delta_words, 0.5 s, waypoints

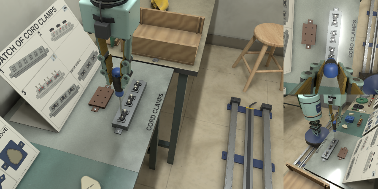R -70 512 571, 1 100 0, 94 -1 -33, 32. Camera 726, 0 71 70, 100 0 0

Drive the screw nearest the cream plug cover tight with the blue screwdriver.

R left 1 down 5 away 2 cw 47 close 32
